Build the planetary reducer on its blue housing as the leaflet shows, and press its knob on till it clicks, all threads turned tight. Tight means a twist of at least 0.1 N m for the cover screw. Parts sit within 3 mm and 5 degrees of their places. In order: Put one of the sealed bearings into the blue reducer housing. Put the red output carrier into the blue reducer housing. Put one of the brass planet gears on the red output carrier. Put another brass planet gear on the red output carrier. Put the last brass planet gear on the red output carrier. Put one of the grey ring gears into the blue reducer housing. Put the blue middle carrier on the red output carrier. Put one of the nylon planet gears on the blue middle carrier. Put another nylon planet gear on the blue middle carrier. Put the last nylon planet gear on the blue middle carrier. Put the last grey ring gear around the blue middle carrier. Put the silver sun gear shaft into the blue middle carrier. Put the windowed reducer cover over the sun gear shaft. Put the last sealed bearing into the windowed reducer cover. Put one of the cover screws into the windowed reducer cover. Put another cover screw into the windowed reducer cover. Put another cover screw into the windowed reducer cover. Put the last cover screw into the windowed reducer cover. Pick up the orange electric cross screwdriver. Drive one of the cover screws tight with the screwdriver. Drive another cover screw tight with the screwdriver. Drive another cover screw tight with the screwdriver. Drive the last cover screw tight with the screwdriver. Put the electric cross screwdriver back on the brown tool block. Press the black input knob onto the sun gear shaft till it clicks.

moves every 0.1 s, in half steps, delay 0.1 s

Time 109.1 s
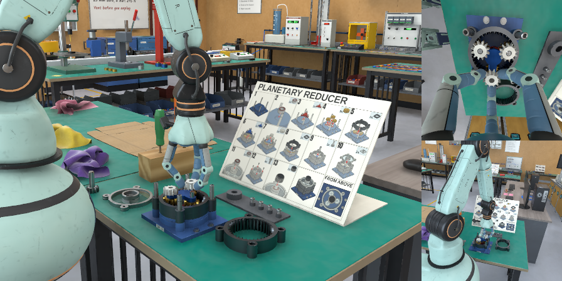C516 R492586473500600500597500522025t500480645i518511645m482510645e461442465

hold
hold
hold
R502504501500506500500
R504508501500510500500
R504514501
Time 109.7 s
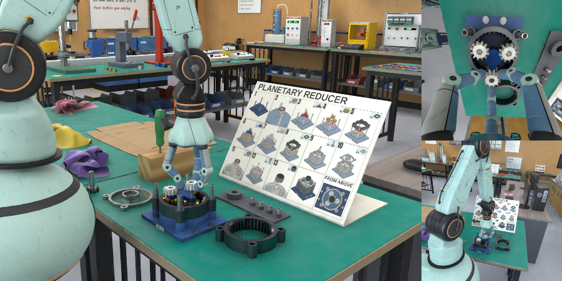C516 R492587473500600500598500521025t500480645i518511645m482510645e462443466

R500520500
R500520500
R500518500500498500500
hold
hold
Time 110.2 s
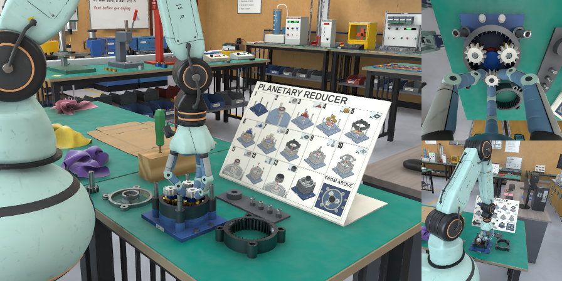C516 R492591473500600500598500519025t500480645i517511645m482510645e466446467

hold
hold
Rt500510496i488493494m512493494
Rt500499500i499500500m501500500
Rt500498500i502501500m498501500
Rt500497500i503502500m497501500
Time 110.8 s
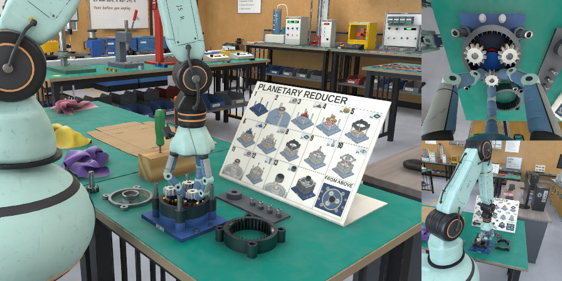C516 R492591473500600500598500519028t500478646i519512646m481511646e466446467

hold
Rt500498500m499501500
Ri502501500m499501500
Rt500498501i502501501m498502501
Rt500498501i502501501
Rt500498501i502500501
Rt500498500m499501500
Ri501500500
hold
R500498500
R500494500
